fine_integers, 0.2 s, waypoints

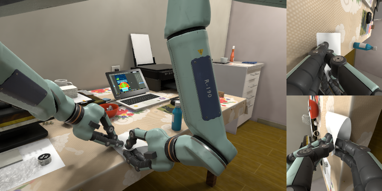R 578 -35 31, 90 -9 -43, -42 10 -90, 0, tips 0 -11 176, 15 8 177, -15 8 177. L 659 -53 47, -10 -76 -64, -9 -63 77, 0, tips 0 -23 176, 15 -25 191, -15 -22 190. Camera 238 325 362, 60 -75 -29, -78 -63 1
57790,-3456,3078,-14105,16489,-9963,0,0,-1080,17551,1517,833,17694,-1517,840,17688,65939,-5278,4652,22622,-1542,-691,0,0,-2320,17553,1517,-2502,19140,-1517,-2152,19034

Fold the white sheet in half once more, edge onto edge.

57827,-3469,3078,-14094,16492,-9962,0,0,-1092,17520,1517,833,17694,-1517,836,17686,65937,-5308,4307,22648,-1540,-689,0,0,-4254,16310,1517,-339,18590,-1517,-886,18696
